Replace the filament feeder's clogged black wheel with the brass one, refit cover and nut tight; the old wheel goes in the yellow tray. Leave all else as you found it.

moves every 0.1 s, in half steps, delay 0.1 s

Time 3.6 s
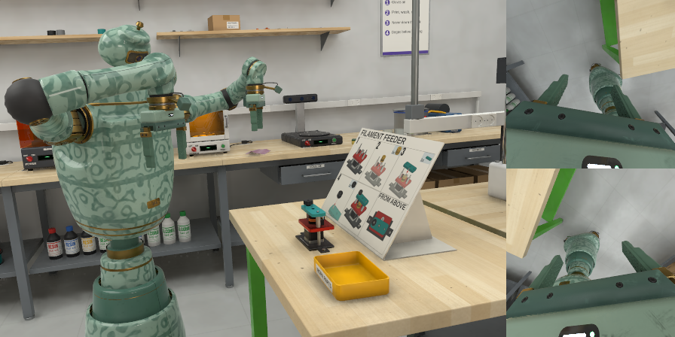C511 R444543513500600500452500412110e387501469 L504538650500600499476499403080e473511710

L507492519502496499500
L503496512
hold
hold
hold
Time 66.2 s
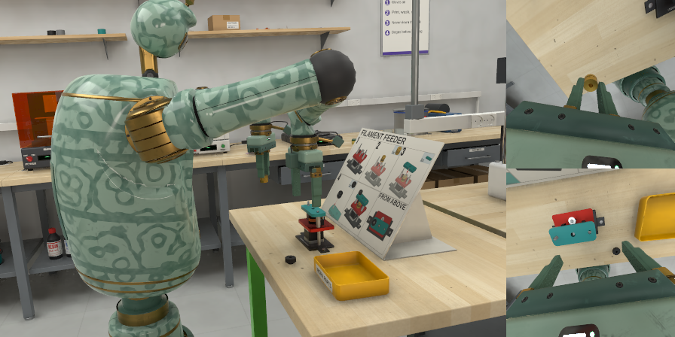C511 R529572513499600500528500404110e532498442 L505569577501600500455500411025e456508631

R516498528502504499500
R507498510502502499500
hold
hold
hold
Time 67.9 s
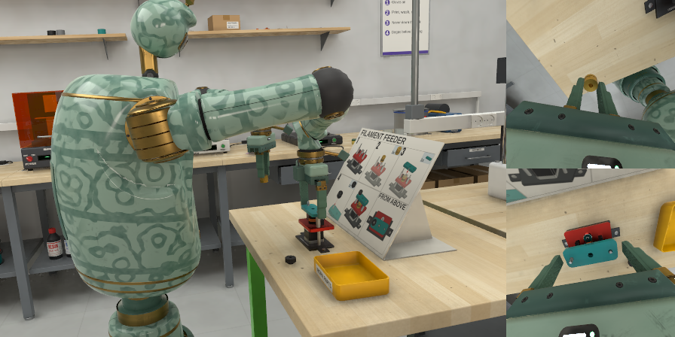C511 R533582520500600500523500403110e533504450 L505569577501600500455500411025e456508631

R499498498500500500460
R499498498500500500460
R500498500500500500460
R500498500500500500490
R500498500500500500490
R499498498500500500490
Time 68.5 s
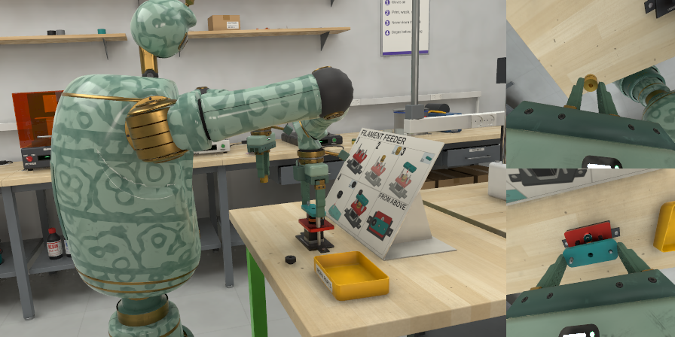C511 R533582520500600500523500403091e533504450 L505569577501600500455500411025e456508631

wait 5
R498492501
R498484501
R499474498
R501466494
R511462481500502500500
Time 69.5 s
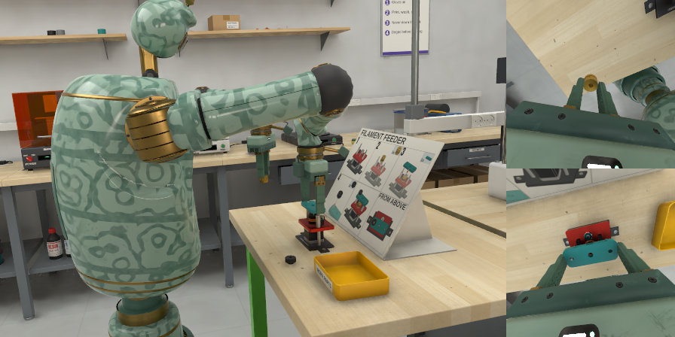C511 R533579520500600500523500403091e533502450 L505569577501600500455500411025e456508631

R526464459500504500500
R543480434500504500500
R555498415500506500500
R558510405500508500500
R561510406500508500500
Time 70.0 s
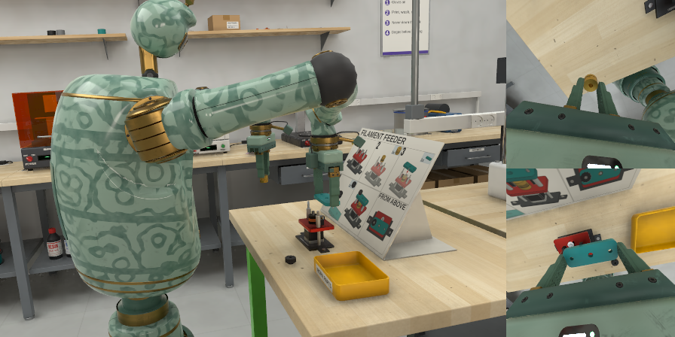C511 R543573504500600501519501402091e531499432 L505569577501600500455500411025e456508631

R562510405498506501500
R561510406498506501500
R561510406499508498500
R562510405499508498500
R561512406499506498500
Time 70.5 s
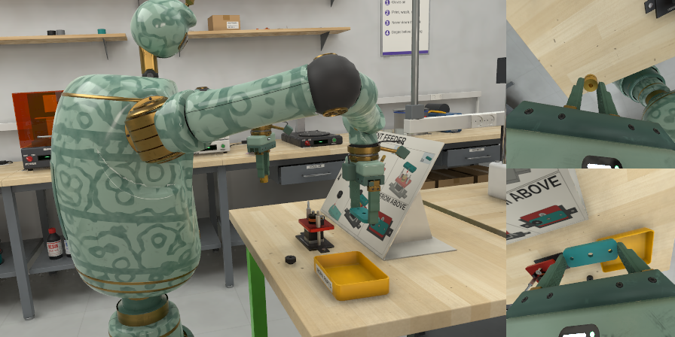C511 R559576481499600501513501401091e528501418 L505569577501600500455500411025e456508631

R557518408499506498500
R550542423499508498500
R539568439498508501500
R523586466
R506586491499502498500
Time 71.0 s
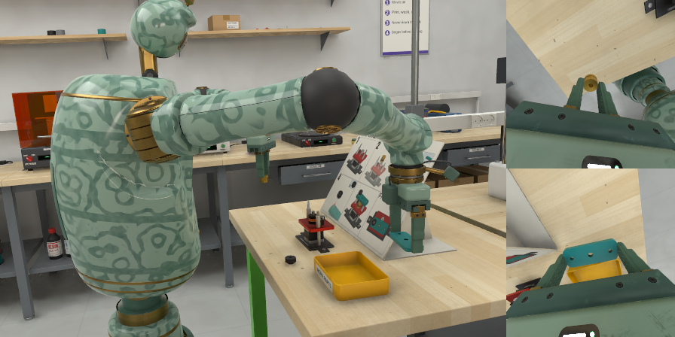C511 R573586459499600500507501400091e525507409 L505569577501600500455500411025e456508631

R498566501
R497544502
R498528501
R498522501
hold
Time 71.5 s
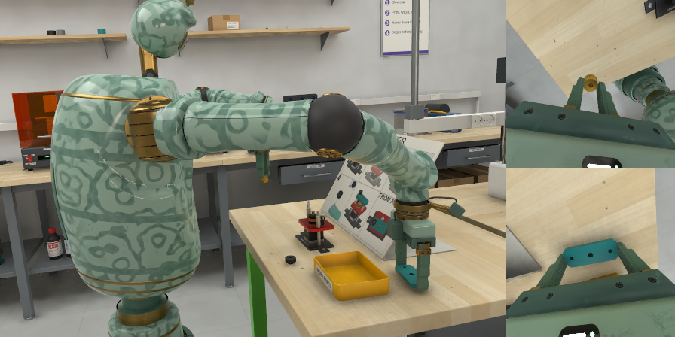C511 R574602457499600500506500400091e527517412 L505569577501600500455500411025e456508631

hold
R498500501
hold
R498500501500500500519
hold
hold
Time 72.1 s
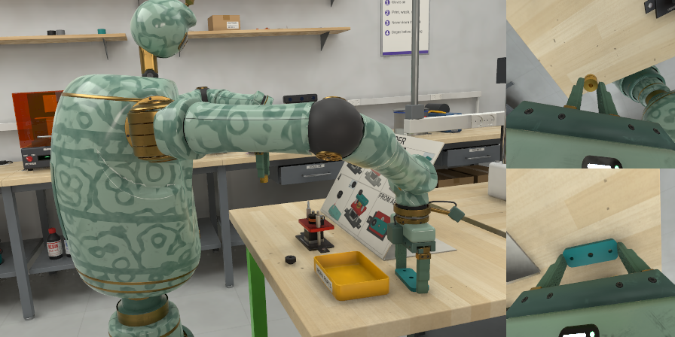C511 R574603458500600500506500400105e527517412 L505569577501600500455500411025e456508631

hold
R500498500
R500484500
R500462500500502500460
R497434499500504500460
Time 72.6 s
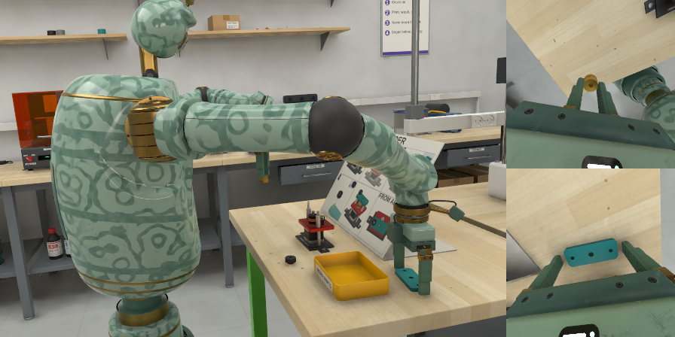C511 R574602458500600500506500400110e527516412 L505569577501600500455500411025e456508631

R497412502500506500460
R492404510500512500467
R485404521500516500500
R468428547500518500500
R453454571501518502500
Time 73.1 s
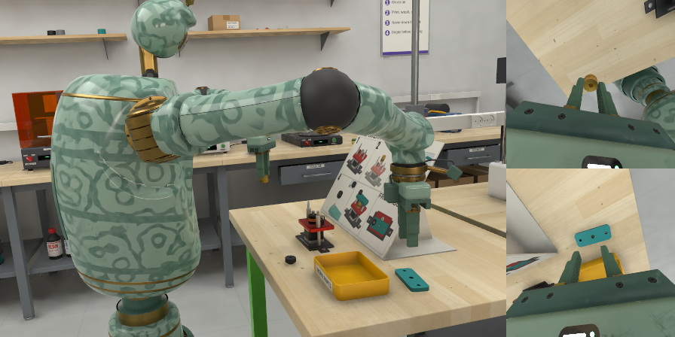C511 R573580460500600500498500400038e525505408 L505569577501600500455500411025e456508631

R444478583501518502500
R440492588500520500500
R440498588500520500500
R440496588501518502500
R440496591501518502500
